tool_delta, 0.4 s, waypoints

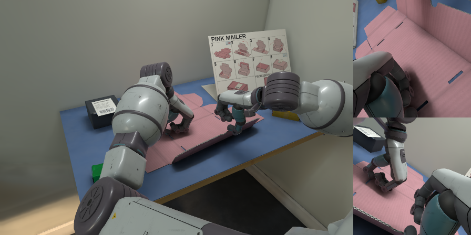R 161 463 684, -14 97 22, -52 -26 81, 0, tips 24 25 133, 29 40 104, 8 42 103. L -8 550 729, -24 97 -9, -88 -26 -41, 0, tips 21 -27 130, 29 -40 104, 8 -45 106. Base. Camera 541, 0 54 84, 100 0 0

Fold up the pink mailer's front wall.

R497489511477499504500t499500500i500500500m500500499 L502498515499501501501t503501504i500499500m500499501 B500500500
